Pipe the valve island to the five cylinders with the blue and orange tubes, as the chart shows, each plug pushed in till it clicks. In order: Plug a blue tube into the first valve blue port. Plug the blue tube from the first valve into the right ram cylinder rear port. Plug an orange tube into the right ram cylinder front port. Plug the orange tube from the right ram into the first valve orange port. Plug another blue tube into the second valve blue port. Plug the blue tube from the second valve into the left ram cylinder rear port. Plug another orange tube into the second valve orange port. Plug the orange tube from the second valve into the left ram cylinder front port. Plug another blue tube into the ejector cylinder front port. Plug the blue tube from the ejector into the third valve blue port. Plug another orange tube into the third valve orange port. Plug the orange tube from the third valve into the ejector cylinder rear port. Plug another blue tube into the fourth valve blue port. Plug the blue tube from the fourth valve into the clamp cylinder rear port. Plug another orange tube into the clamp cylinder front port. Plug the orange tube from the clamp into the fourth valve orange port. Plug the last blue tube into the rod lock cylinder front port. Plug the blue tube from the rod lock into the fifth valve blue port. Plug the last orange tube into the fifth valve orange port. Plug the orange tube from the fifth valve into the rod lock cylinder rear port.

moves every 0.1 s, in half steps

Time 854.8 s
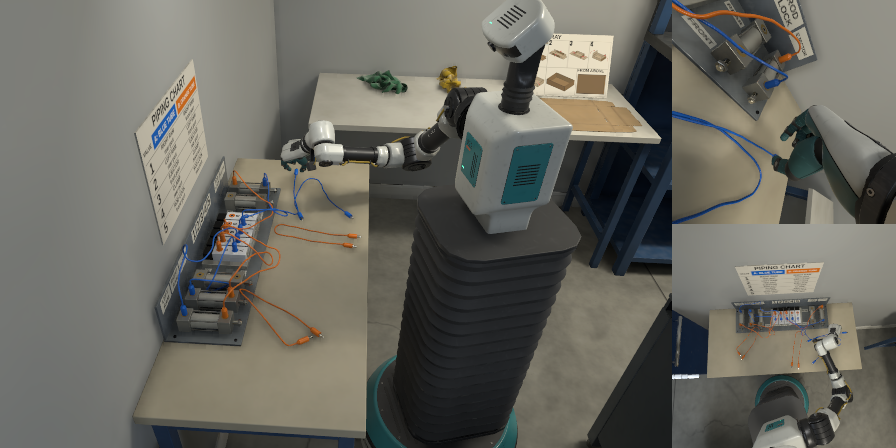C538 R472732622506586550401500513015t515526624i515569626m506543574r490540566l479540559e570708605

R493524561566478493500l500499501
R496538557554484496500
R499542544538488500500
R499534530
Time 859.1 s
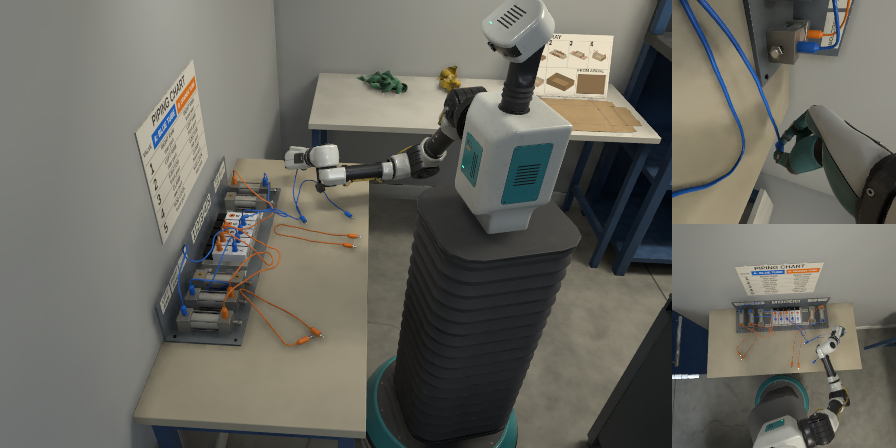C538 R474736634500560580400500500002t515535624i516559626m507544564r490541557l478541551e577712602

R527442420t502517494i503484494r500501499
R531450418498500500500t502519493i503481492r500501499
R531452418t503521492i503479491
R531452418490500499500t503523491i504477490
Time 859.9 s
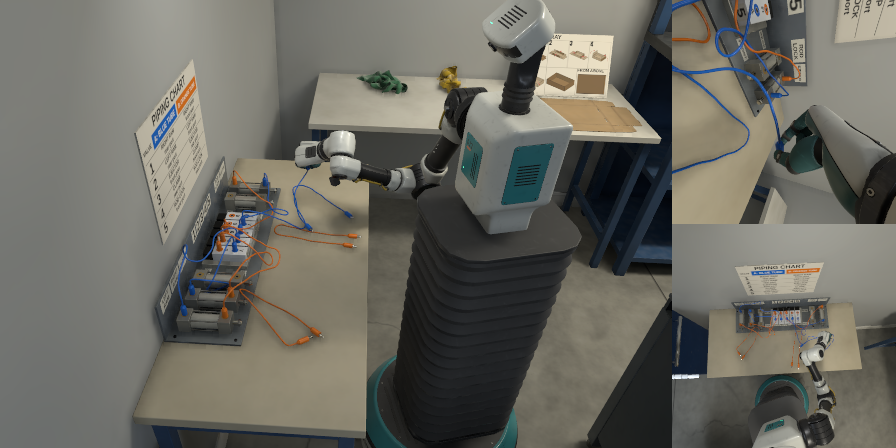C538 R485718602500574567400500500001t515536624i516558626m507545562r490543556l478542551e575720586

R506470443458502499500
R502472445458500501500
R498474448460500500500
R498478450460500498500
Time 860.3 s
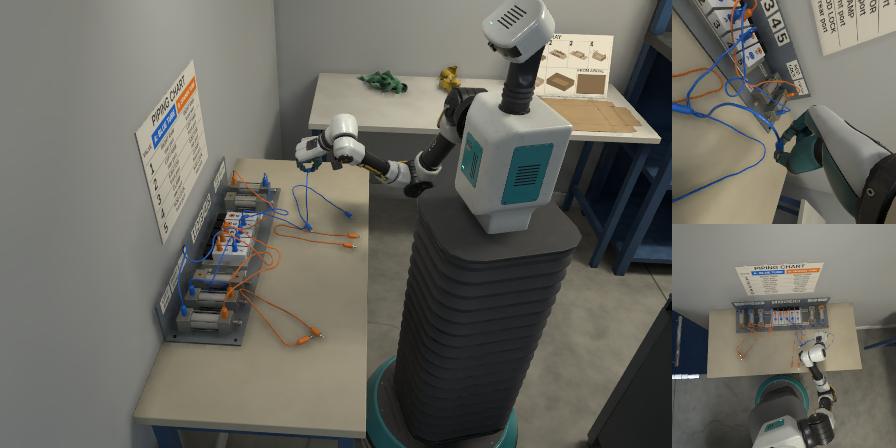C538 R486714591500590543400500500001t515536624i516558626m507545562r490543556l478542551e569718587

R497478452458500499500
R495480454458500501500
R493482454458500501500
R495482454458500501500
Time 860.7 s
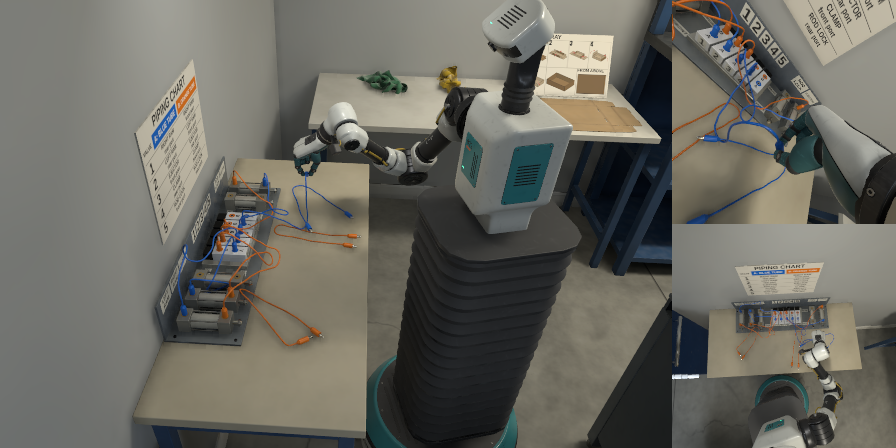C538 R484711581500599516400500500001t515536624i516558626m507545562r490543556l478542551e566712597

R495482454458500501500
R495482452456500501500
R493484451456500499500
R492484449456500499500
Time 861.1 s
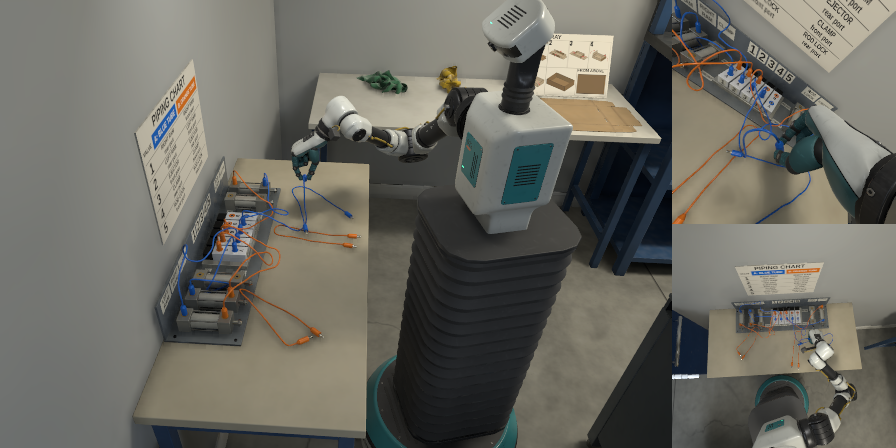C538 R483708571500599488400500500001t515536624i516558626m507545562r490543556l478542551e568701612

R490484445458500501500
R489482441458502503500
R489482437458502501500
R488480429458500501500
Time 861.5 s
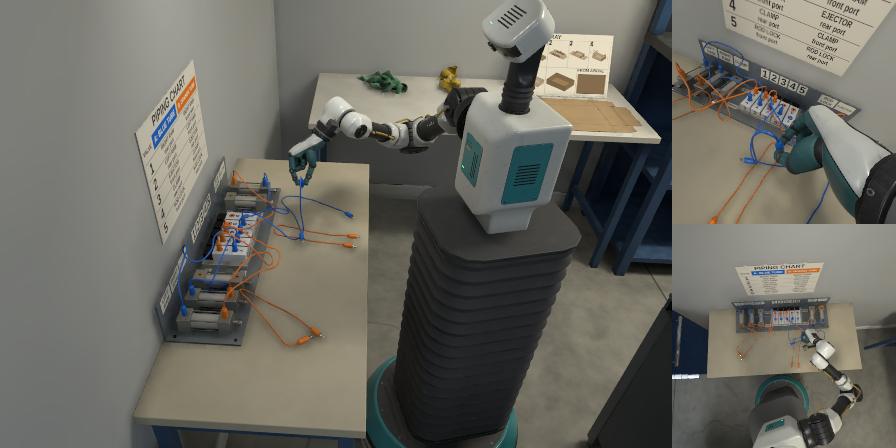C538 R482704559500592460400500500001t515536624i516558626m507545562r490543556l478542551e568698615

R487478419462502500500t504517494i503483493
R483478415470504501500t503511497i501489496r500501500
R477480418480506502500
R472482425490508501500
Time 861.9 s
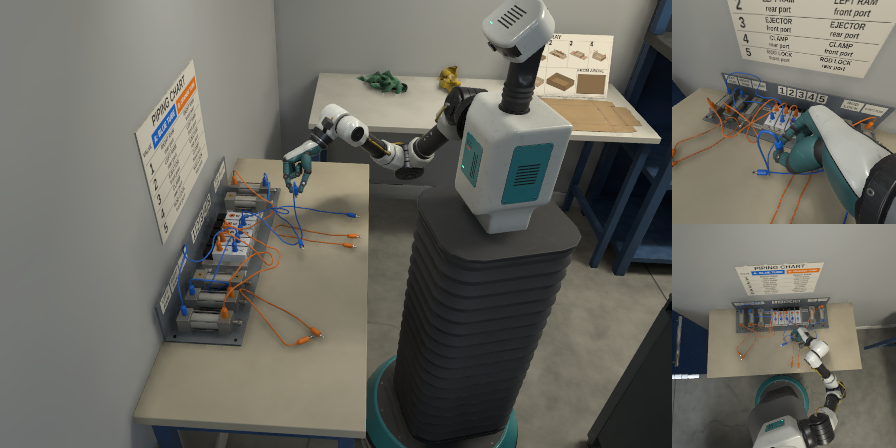C538 R478700543498581441400500503002t516535625i516559626m507545562r490543556l478542551e563712595

R458482426496510500500
R444486428500514500500t501513496i502487496
R430490433502516500500t501516495i502485495
R425492440502518500500t502518493i503482493
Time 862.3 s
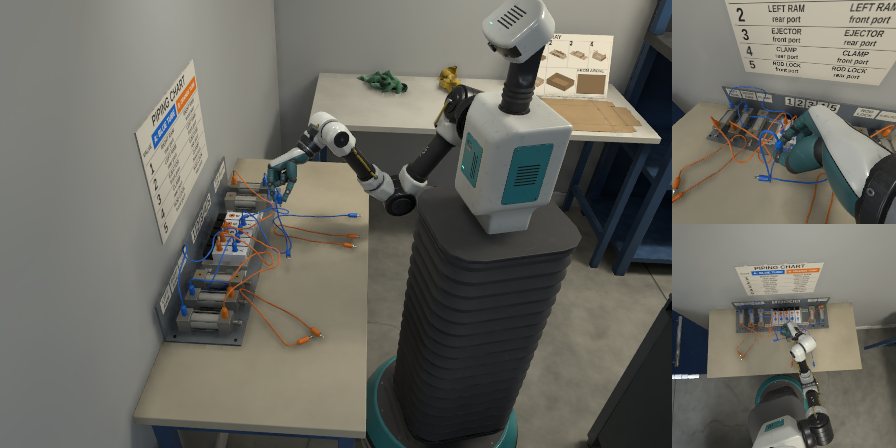C538 R467698529493580440401500511002t516535625i516559626m507545562r490543556l478542551e552717558

R422494446502518502500t502520493i504480492
R424494450502520502500t502522491i504478490
R431496455502520502500t502524490i504475489
R444494464500516502500
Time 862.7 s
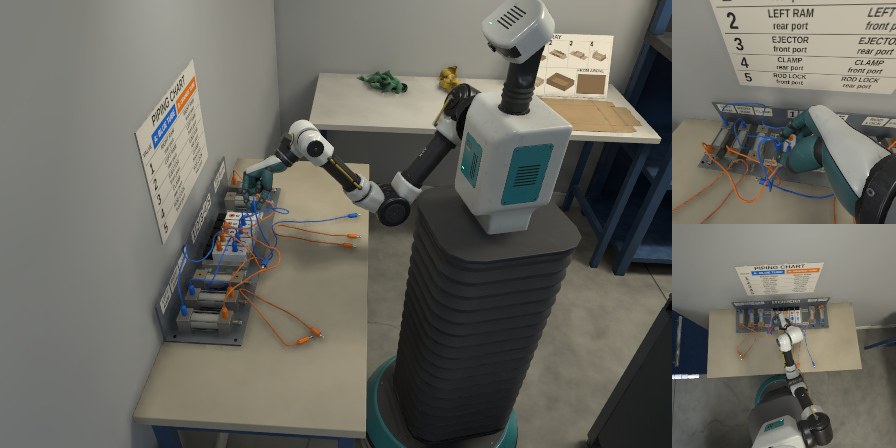C538 R452697519486580442403500523000t513537624i521558626m507545562r490543556l478542551e545710540

R459496474500512502500t507523491
R476496487t509523491
R489498493t509517494i502482493
Rt507511497i501489496
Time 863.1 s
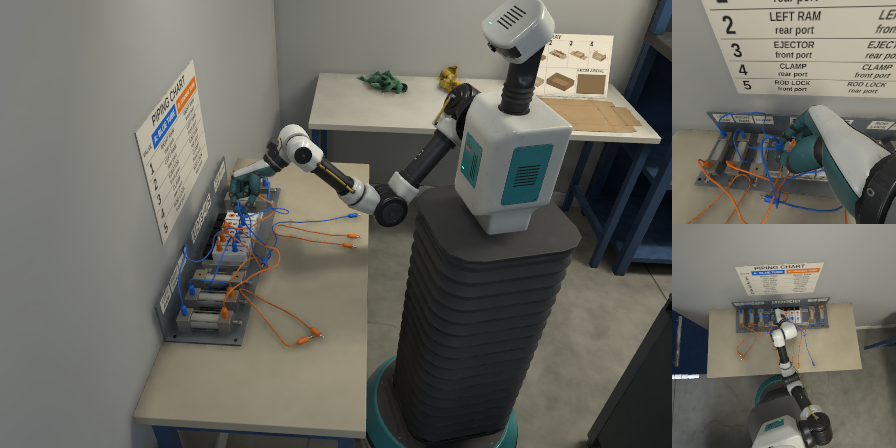C538 R445697515483580442404500528001t515536624i517558626m507545562r490543556l478542551e542707535

R502496500500502500500t504511496
Rt501512496
Rt499512496
R502496498
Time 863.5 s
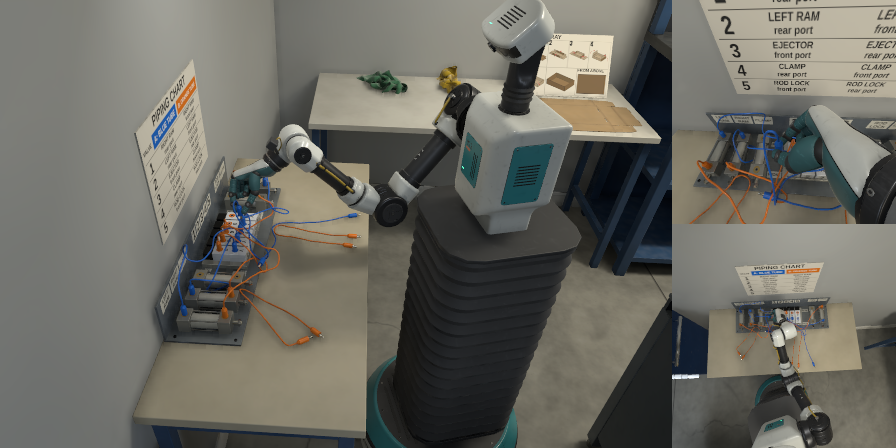C538 R445697516483580442404500529002t518535624i516559626m507545562r490543556l478542551e542707535

hold
hold
hold
hold
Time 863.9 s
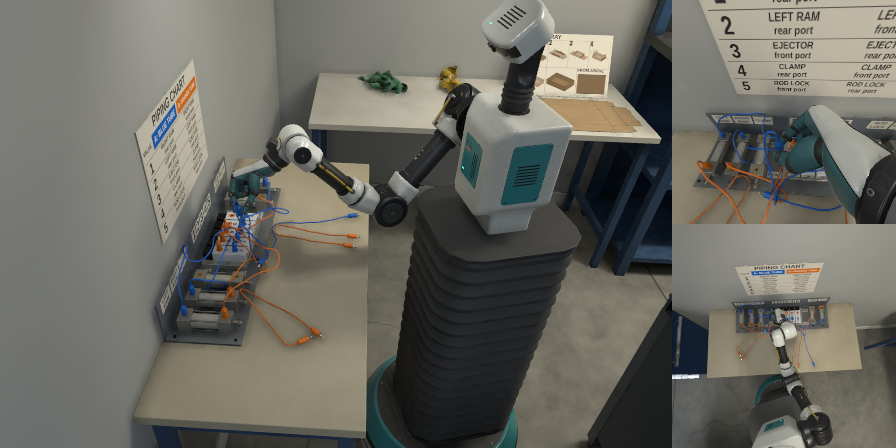C538 R445697516483580442404500529002t517535624i516559626m507545562r490543556l478542551e542707535

hold
hold
hold
R497496494500502500500
R487496487500504502500
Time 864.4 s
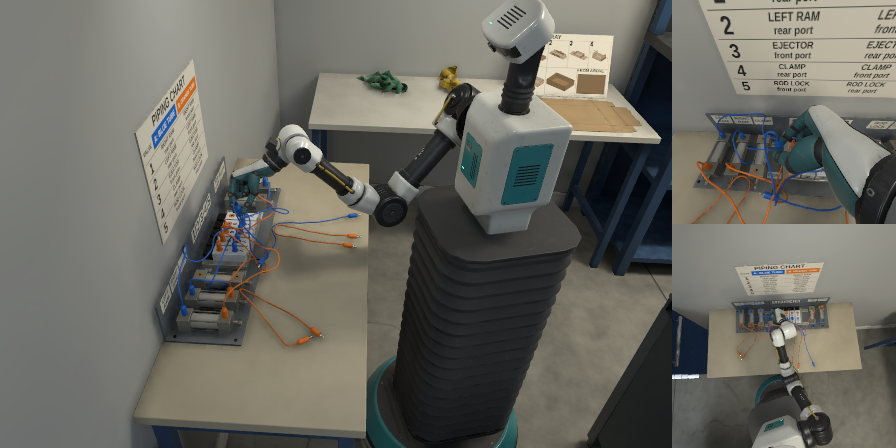C538 R445697515482580442404500529002t517535624i516559626m507545562r490543556l478542551e542707535

R471496477500508502500
R456496469502512500500
R445498460502514500500t499511496
R441504456500514500500t499512496i502487496
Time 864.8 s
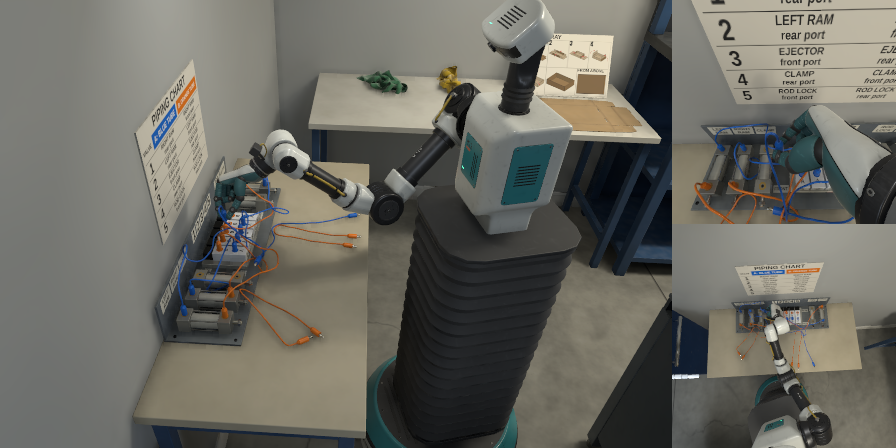C538 R435697509478580445407500537002t516535624i516559626m507545562r490543556l478542551e538701530

R443514456500512502500t500515495i502484494
R449524457500512502500t502517494i503482493
R457538456500510502500t503520493i504480492
R465550458500510502500t503522492i504478491
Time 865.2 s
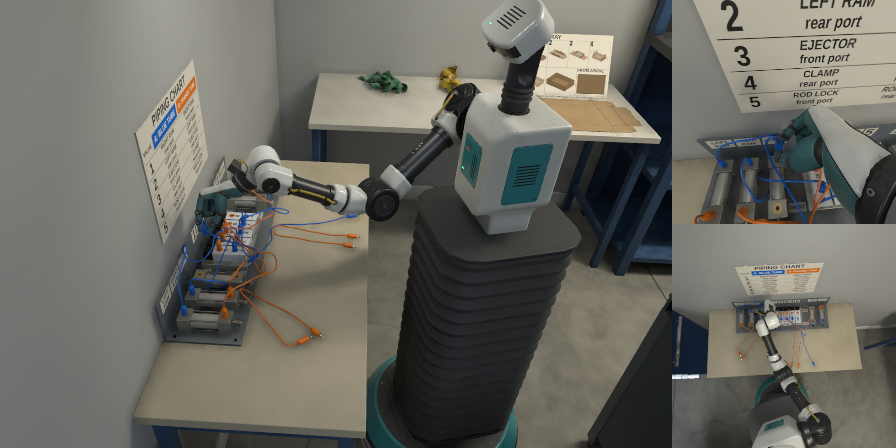C538 R424704501474580446410500543001t515536624i520558626m507545562r490543556l478542551e534695525

R474560465t504524490i502475489
R479564470500506500500
R485568477i505476489
R492570483t505520492i504479491
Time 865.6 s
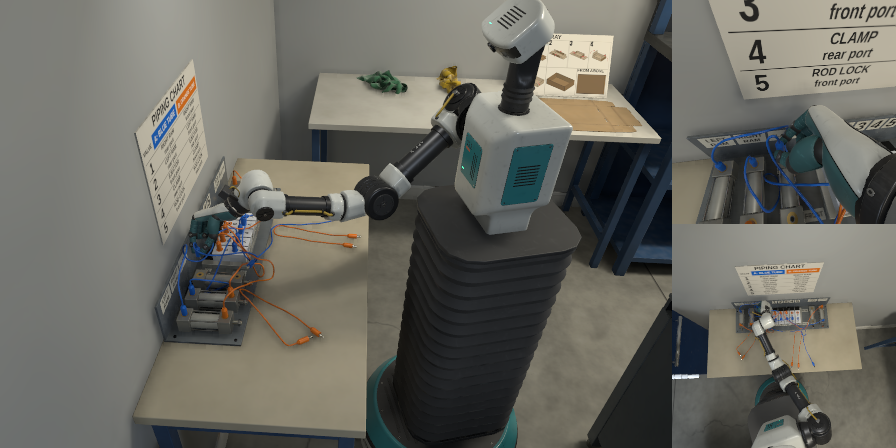C538 R420718495473580447411500546001t514536624i516559626m507545562r490543556l478542551e533693524

R497562490t505522491i504477490
R499552494t504516495i503483494
R502534496t503510497i500488496
R502522498
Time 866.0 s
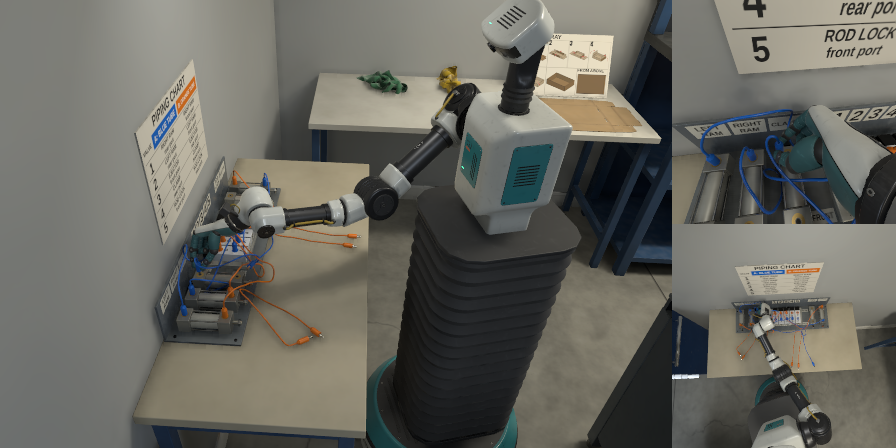C538 R419727494472580447411500546002t515535624i517559626m507545562r490543556l478542551e533693524

R502508500t501512496i500487495
hold
hold
hold
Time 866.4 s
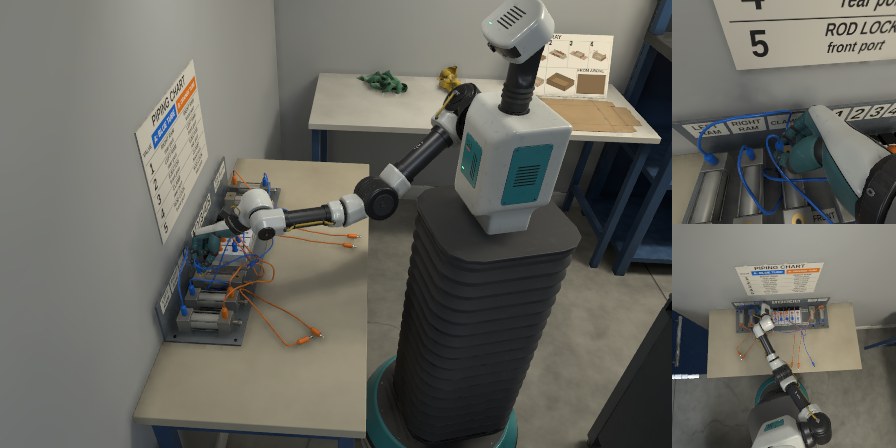C538 R419728494472580447411500546002t514535624i516559626m507545562r490543556l478542551e533693525

hold
hold
R504496500
hold
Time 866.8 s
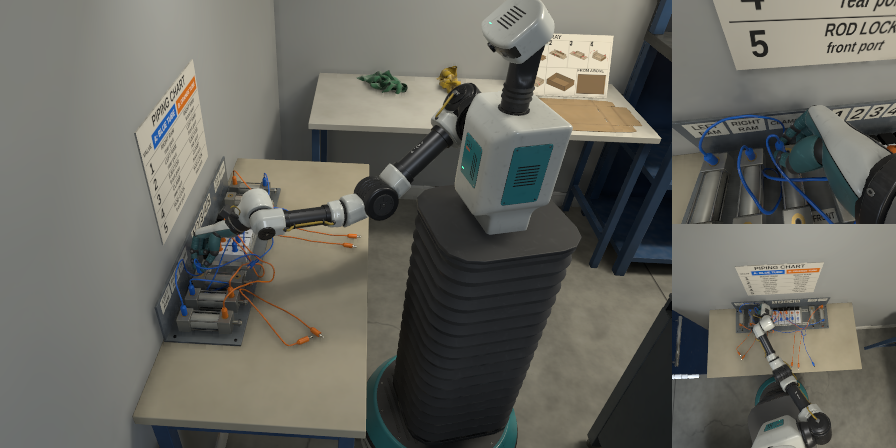C538 R419728494472580447411500546002t514535624i516559626m507545562r490543556l478542551e534694525

hold
R504496498
hold
hold
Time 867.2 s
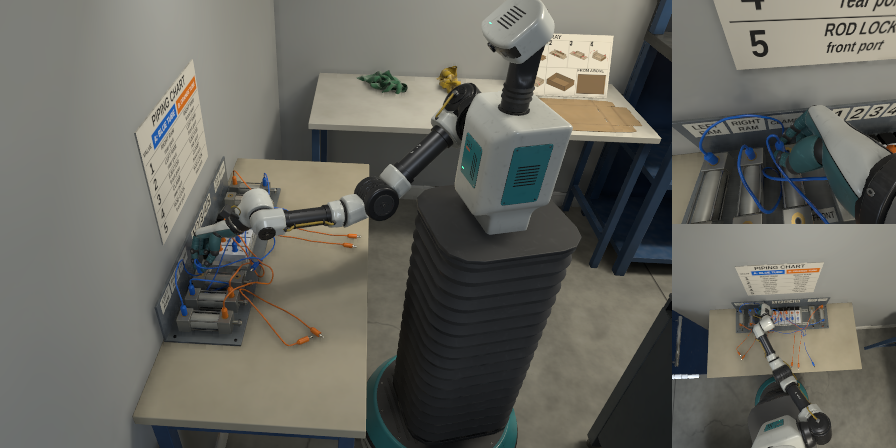C538 R419728494472580447411500546002t514535624i516559626m507545562r490543556l478542551e534694525

hold
hold
hold
R498504502496500502500
R492510505494500505500
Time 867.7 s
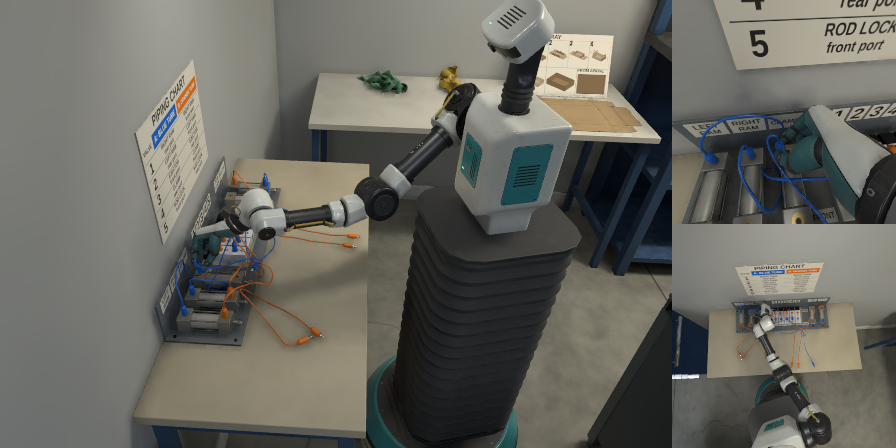C538 R419729494472580447411499546002t514535624i516559626m507545562r490543556l478542551e534694525

R494514505
R498506502
R501502508
R500498518
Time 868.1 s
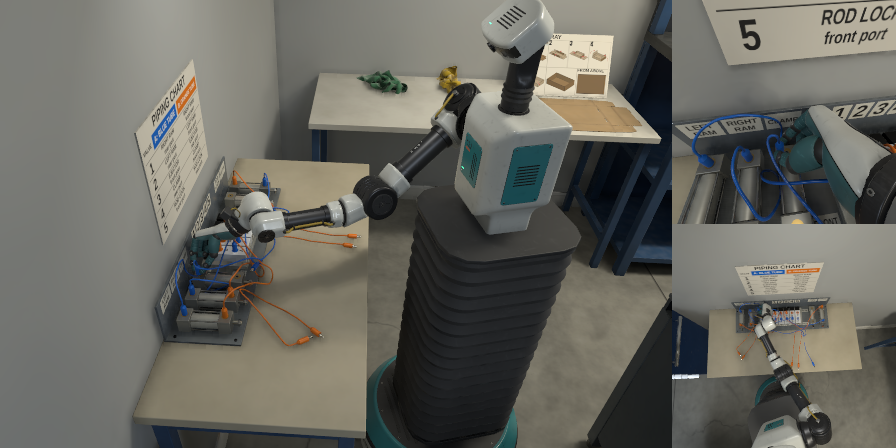C538 R418731496471578445411499546002t514535624i516559626m507545562r490543556l478542551e533694526

R501496526
R499498528
R499500528t502514496i503485495
R499500526t502517495i503483494
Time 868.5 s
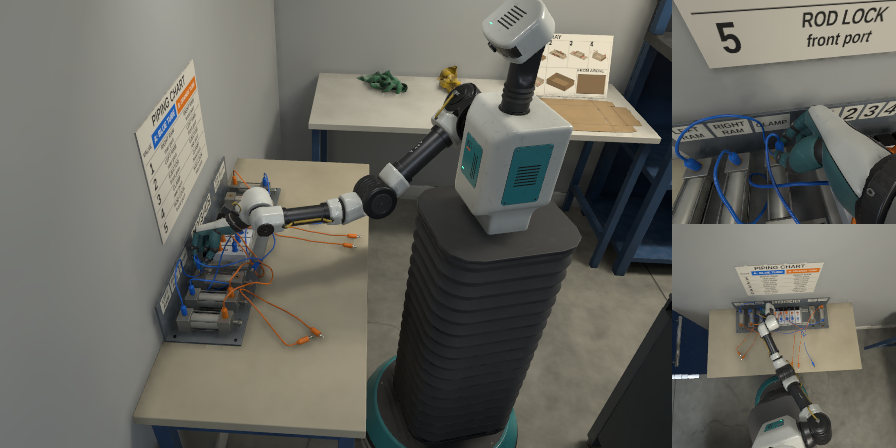C538 R417731501471578445411499546002t515535624i516559626m507545562r490543556l478542551e533696529

R499496524t502515496i503485495
R499494524t501512496i501487496
R500496516
hold
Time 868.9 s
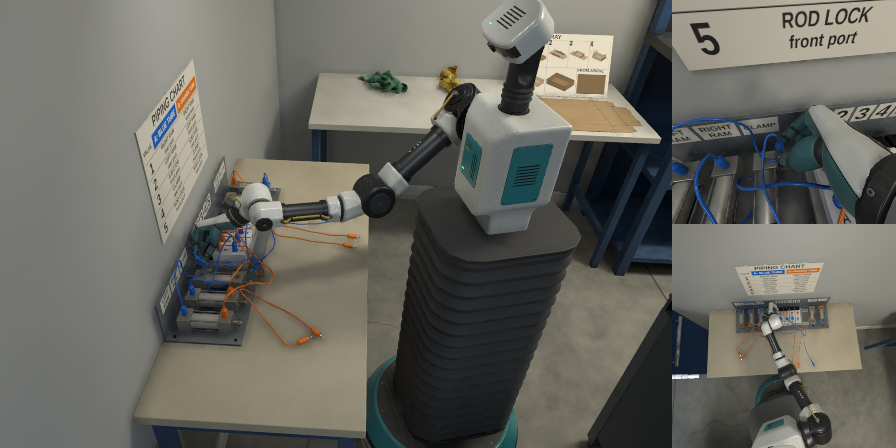C538 R417731506471578445411499546002t514535625i516559626m507545562r490543556l478542551e533697532

R503494492
R504492483
R507490473
R507492469
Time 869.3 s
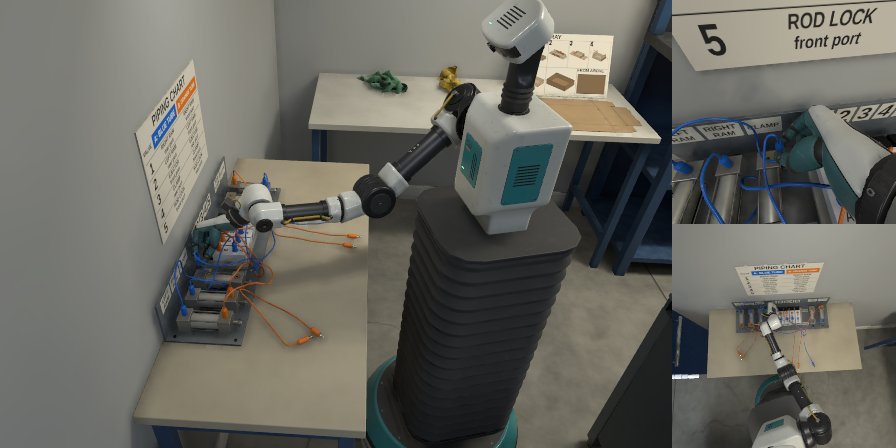C538 R417731504471578445411499546002t514535624i516559626m507545562r490543556l478542551e533696530

R506492465
R506494467
R506494477
hold
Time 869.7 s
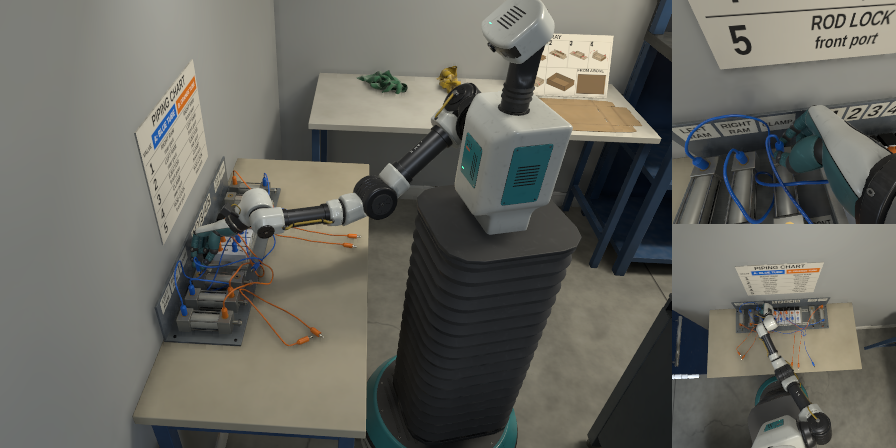C538 R418730498471578445411499546002t514535624i516559626m507545562r490543556l478542551e533695527

hold
hold
hold
hold
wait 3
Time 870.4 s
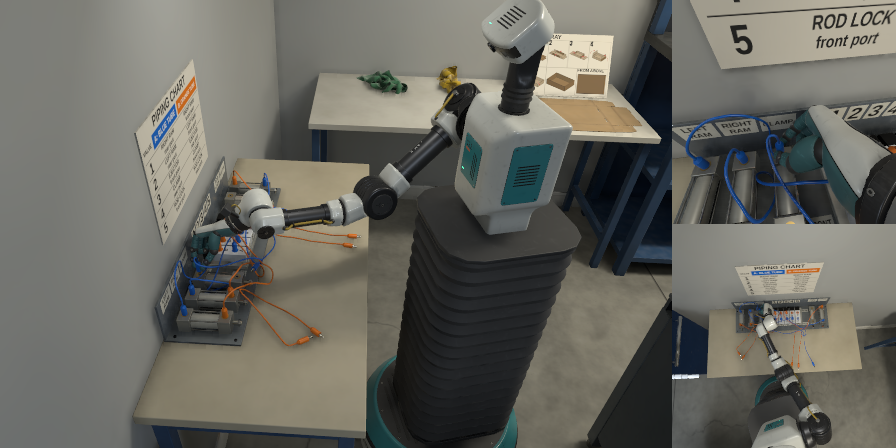C538 R418730498471578445411499546002t514535624i516559626m507545562r490543556l478542551e533695527

R500496500498500502500
R500496502
R502500504498500500500
R502502502
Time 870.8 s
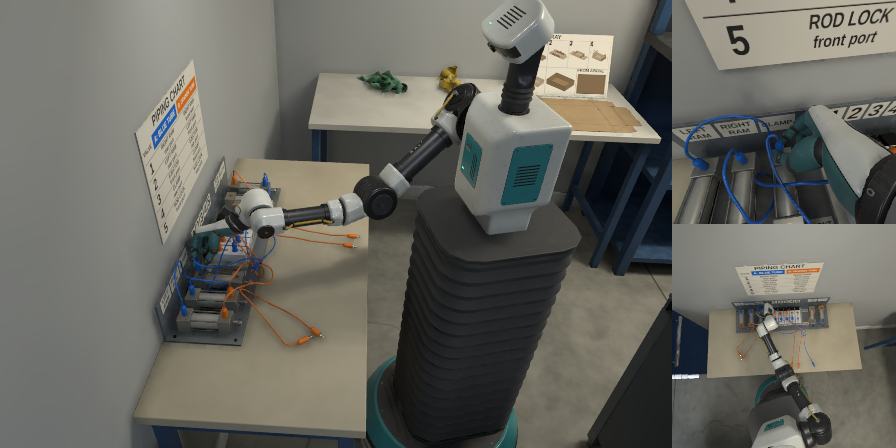C538 R418731498470578444411499546002t514535624i516559626m507545562r490543556l478542551e533695528

R502506500
R502506498
R504506498
R504506498
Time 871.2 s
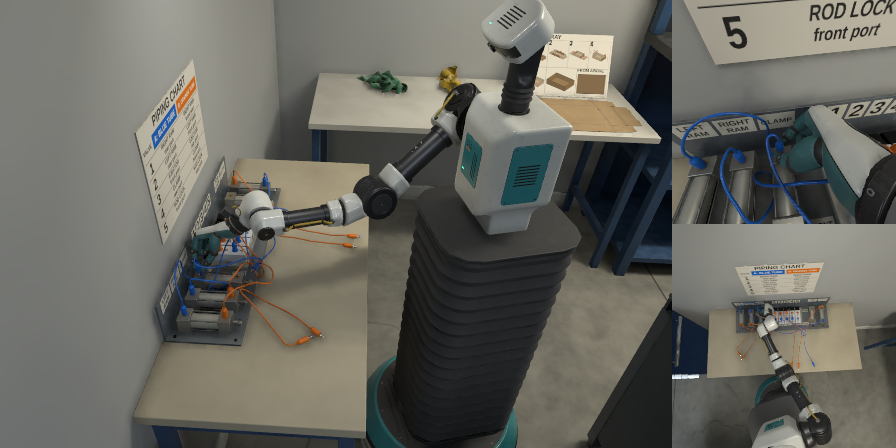C538 R417732498470577444411499546002t514535624i516559626m507545562r490543556l478542551e533695528

R504510498
R504512498t502515495i503484494
R502494500t502517494i503482493
hold
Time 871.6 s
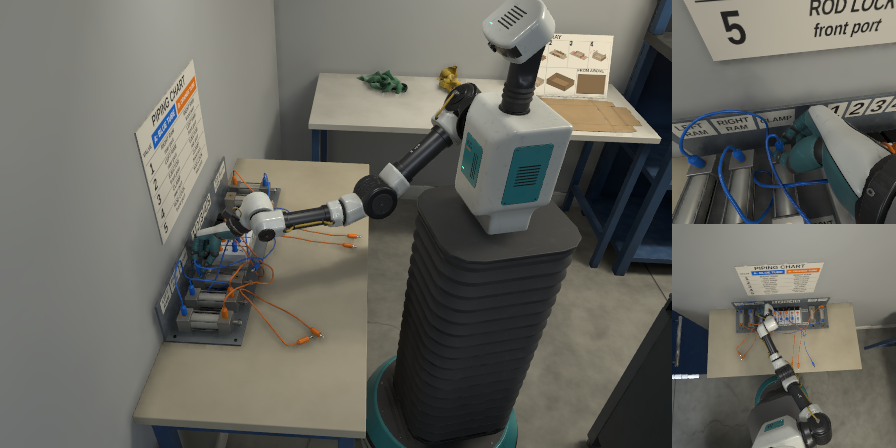C538 R418733498471578444411499546002t514535624i516558626m507545562r490543556l478542551e533695528

hold
hold
hold
hold
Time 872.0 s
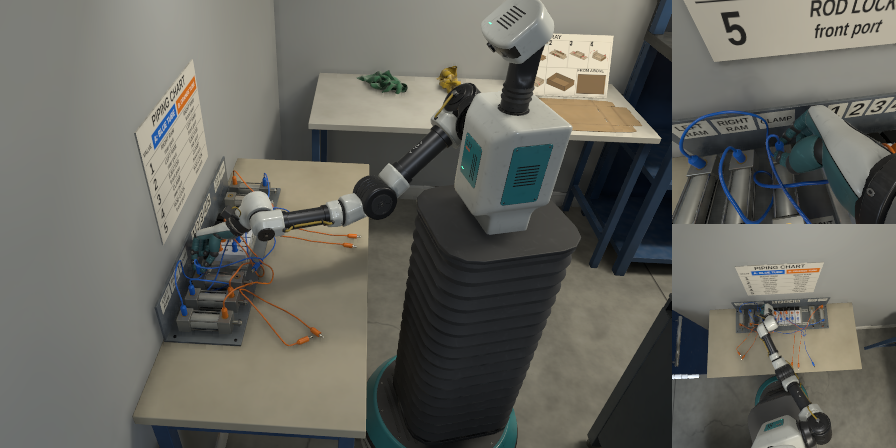C538 R417733498471578444411499546002t514535624i516558626m507545562r490543556l478542551e533695528

R504500500t504527489i505473488m500500501r500499501l500500501
R504506500500500502500t506538480i508462478
R506512497t507543476i509458473
R508518497t506539479i508462477r500501499
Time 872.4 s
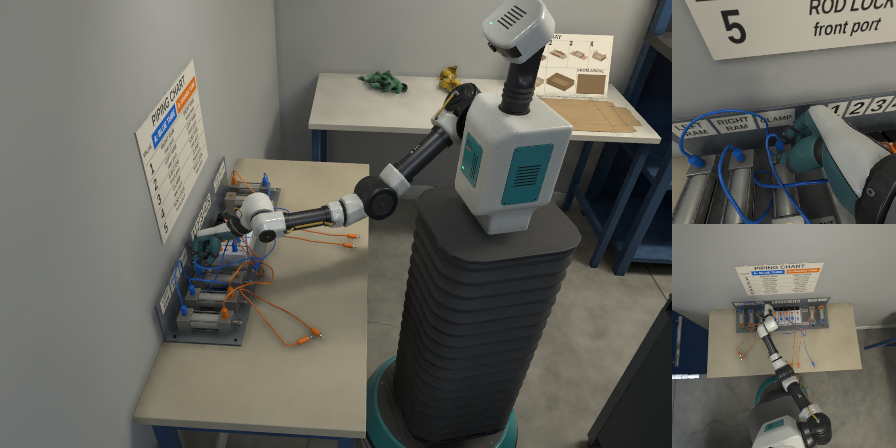C538 R418733498469577444411498546000t514537624i516558626m507545563r490542557l478542551e533695528

R508522497t507542476i509458473l501500499
R508526497m500500499
R508526497
hold
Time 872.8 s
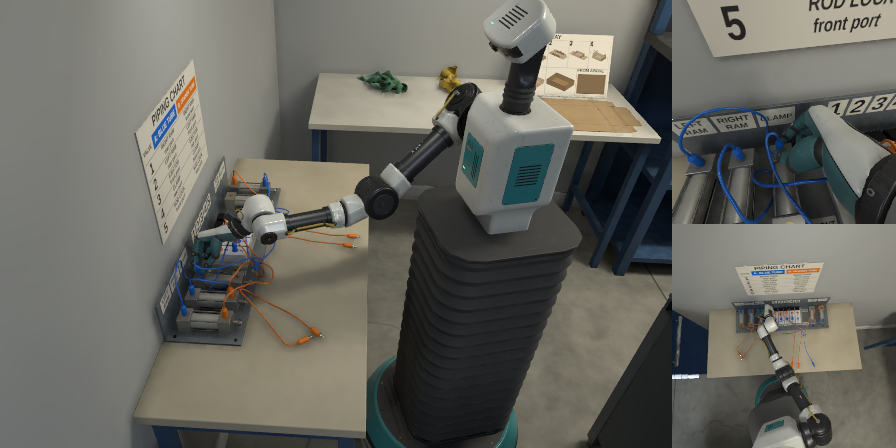C538 R418734498469577444411497546000t515538624i516559626m507545562r490543556l478542551e534696528

hold
R508526497
R508530497
hold
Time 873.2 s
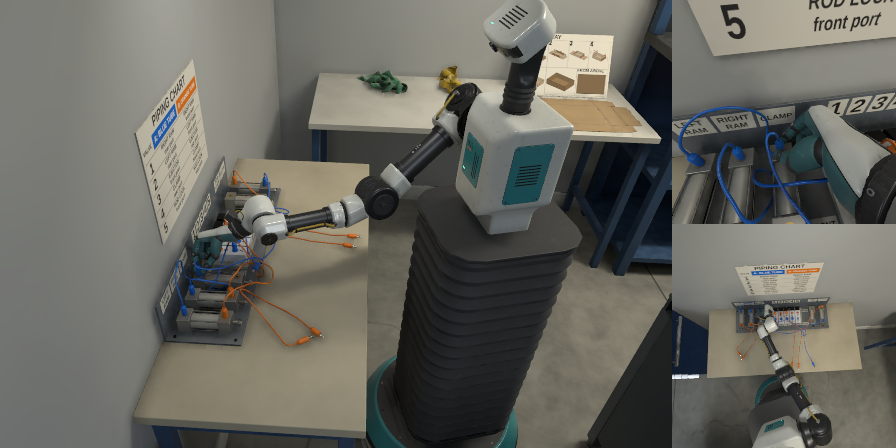C538 R418735498469577444411497546000t515538624i516559626m507545562r490543556l478542551e534696528

hold
hold
hold
R504506498500500498500
R502494500500500500500t506540478
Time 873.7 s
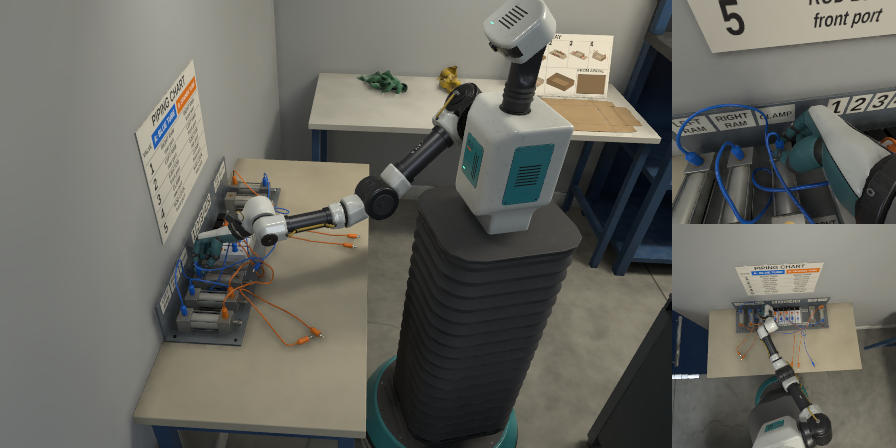C538 R418735498469577444411497546000t515538624i516559626m507545562r490543556l478542551e534696528

R502492500500500502500t504530485i506466482m500500502r500499502l500499501
Rt502509496i502487494m500499507r500499504l500499503
Rt501494500i499504499m499499510r500496507l501497506
Rt501492500i499506499r500498507l501498507
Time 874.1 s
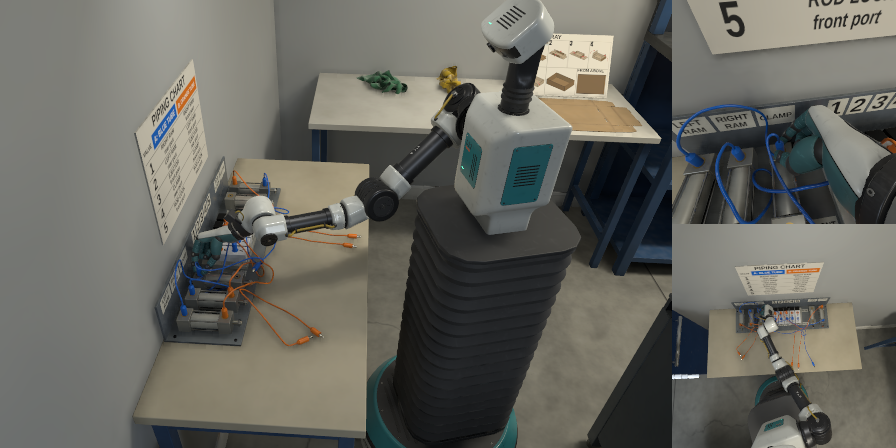C538 R418735498468577444411497546002t514535624i516560625m507544569r490541560l479540554e534697528

Rt501492501i499506500m500500505
Rr500500503l500500503
Rt500499500i500501500
Rt500501500
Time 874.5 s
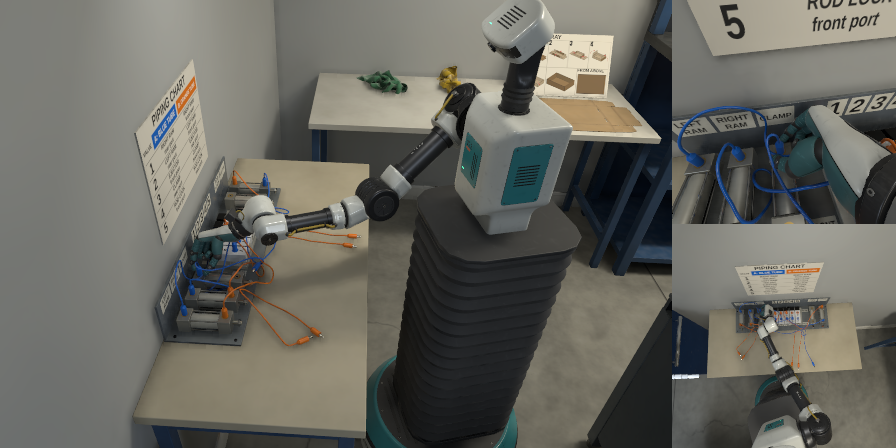C538 R418734498468576444411497546012t515528624i515565625m507544574r490540566l479538559e535697528

hold
hold
R507484505t500498500i500502500
R511466513
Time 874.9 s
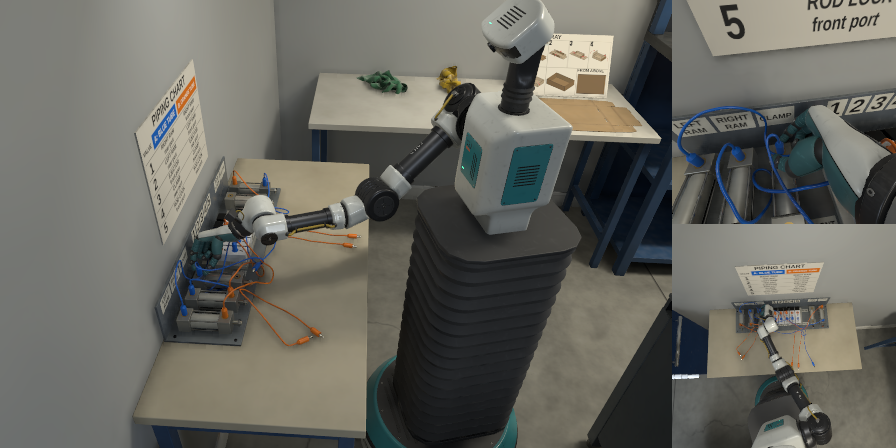C538 R418734499468576444411497546011t515528624i515565625m507544574r490540566l479538559e535697528

R519438530t500498500
R531418547
R546412567504502498500
R559420582511504493500
